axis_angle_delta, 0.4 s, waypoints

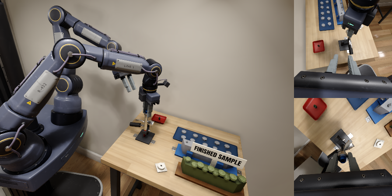R 499 111 169, 0 0 -100, 61 -80 0, 27. L 399 208 239, 50 -30 -81, -51 -86 0, 27. Base. Camera 535 -544 606, -6 88 -48, 99 11 9

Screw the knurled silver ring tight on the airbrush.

right position: 0.0 0.0 0.1; rotation: -0.04 -0.34 -0.94 0.5; gripper: 5.0
left position: 0.0 0.0 0.0; rotation: -0.15 -0.43 -0.89 0.6
base: 0.0 0.0 0.0
